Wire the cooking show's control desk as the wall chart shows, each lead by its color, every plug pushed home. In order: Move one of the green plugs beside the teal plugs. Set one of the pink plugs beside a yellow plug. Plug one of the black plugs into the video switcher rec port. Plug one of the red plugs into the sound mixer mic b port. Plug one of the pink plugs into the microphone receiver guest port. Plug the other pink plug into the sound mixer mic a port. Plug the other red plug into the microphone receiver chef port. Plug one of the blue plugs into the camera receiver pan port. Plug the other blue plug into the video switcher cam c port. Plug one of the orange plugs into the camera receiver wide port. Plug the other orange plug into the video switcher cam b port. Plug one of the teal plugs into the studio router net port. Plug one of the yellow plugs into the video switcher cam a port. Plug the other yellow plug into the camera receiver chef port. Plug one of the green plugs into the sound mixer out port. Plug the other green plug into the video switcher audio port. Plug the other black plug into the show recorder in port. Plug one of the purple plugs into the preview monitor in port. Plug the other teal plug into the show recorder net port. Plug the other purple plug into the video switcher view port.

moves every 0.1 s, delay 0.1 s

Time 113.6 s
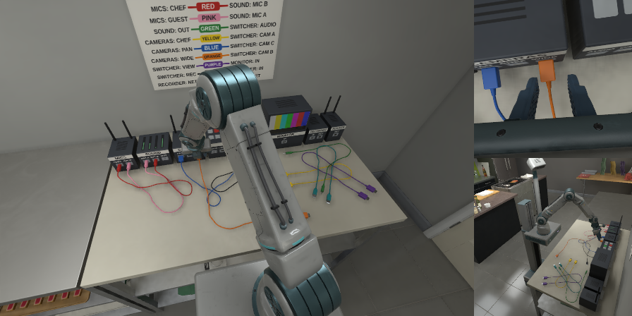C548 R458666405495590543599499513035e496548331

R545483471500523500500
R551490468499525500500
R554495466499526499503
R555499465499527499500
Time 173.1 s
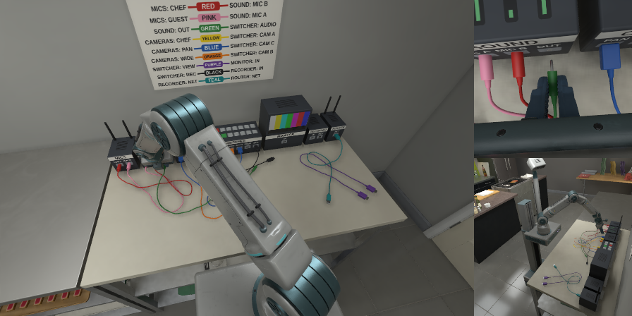C548 R419673396491591541598500520011e474562328

hold
hold
R499499503
R499499505
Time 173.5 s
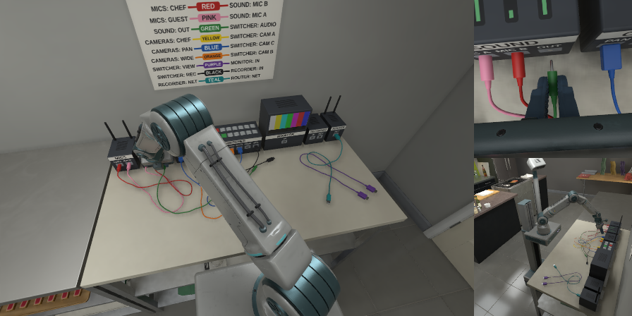C548 R419673396492591541598500520011e474562328

R499500506
R499500505
R499500504
R499500505
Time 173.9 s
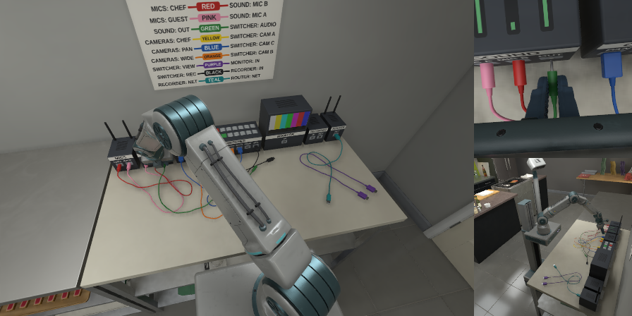C548 R418673398492591541598500520011e474564330

R499500507
R499499508
R499500509
R498500509
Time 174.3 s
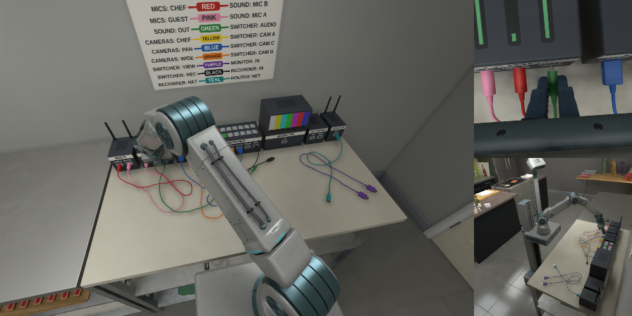C548 R418673401492591540598500520011e475565331

R498500510501499500500
R498500512
hold
hold
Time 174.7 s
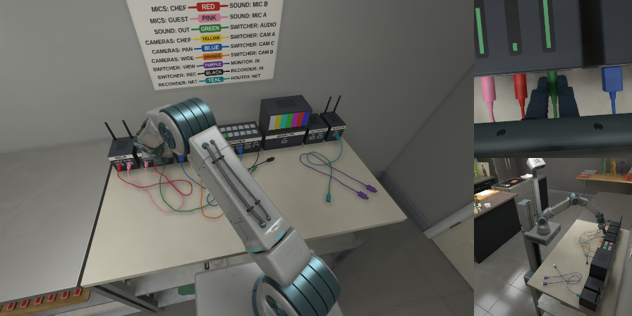C548 R418673403492592540598499520011e475567334

R499500503
R500500499
R500500498
hold
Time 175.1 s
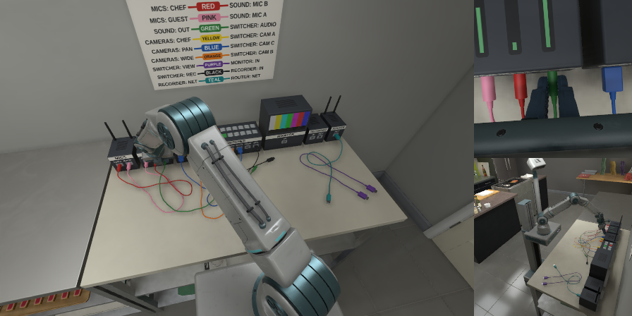C548 R418673402491591541598500520011e475566332

hold
R501499499500501500515
R501499499500501500510
R500499499500500500500
hold
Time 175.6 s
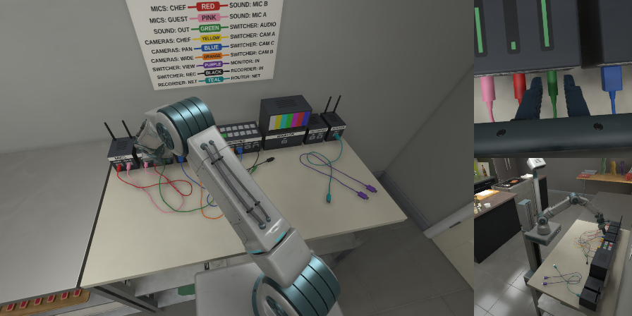C548 R418673402492591541598500520021e475566332

R500496498
R502487494
R510479492500502500503
R521475493500504500500
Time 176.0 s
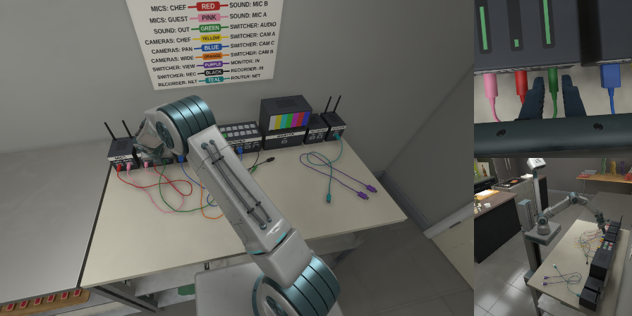C548 R418671401492591541598500520021e476564330

R533476495500507500504
R544478497500509500500e523472490
R553484498500511500500
R559490499500512500500
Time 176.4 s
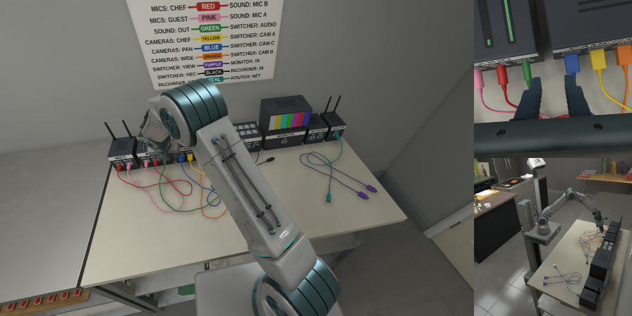C548 R431660398495591542599500511028e483552326

R562496498500512499500
R563499497500512499500
R564501497499513500500
R563503498499513500500
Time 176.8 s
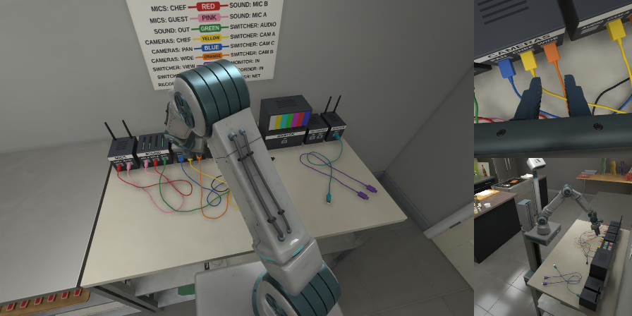C548 R458658398503591542600500493028e491543321

R563504498500512500500
R563503497500512499500
R563503497500512499500
R563504498500512500500
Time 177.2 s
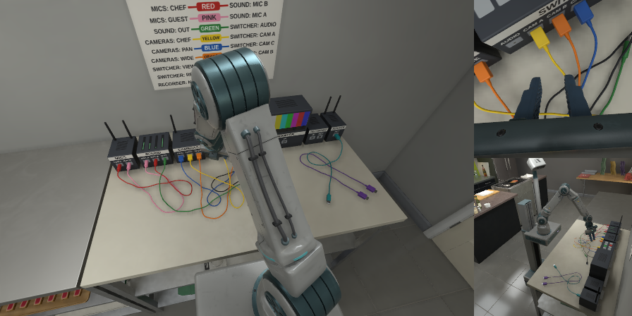C548 R485659397511591541597500474028e498539320

R560507498500513500500e517499507
R555511500500513500500
R540515502500511500500
R521519504500508499500
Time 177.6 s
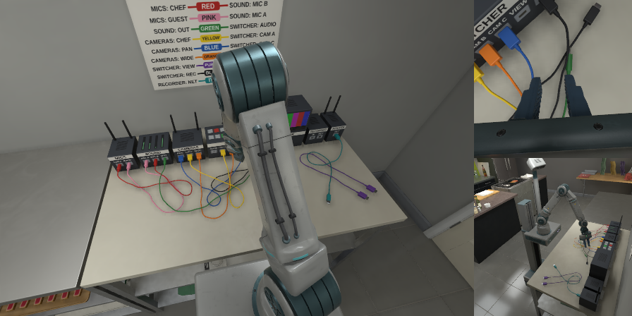C548 R511662397518591538590500457028e505538323

R507516504500505499500
hold
R500501500500501500500
hold
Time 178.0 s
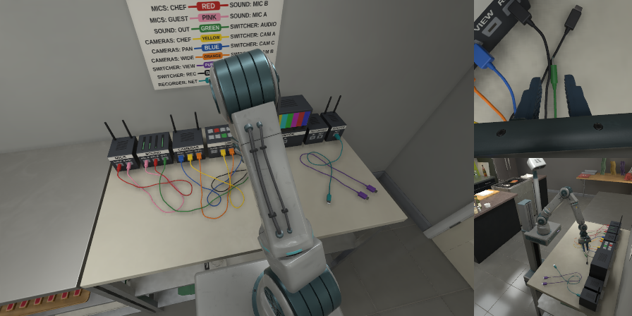C548 R517668398522591536586500449028e503543327

hold
hold
R498506495500500500492
R496513490
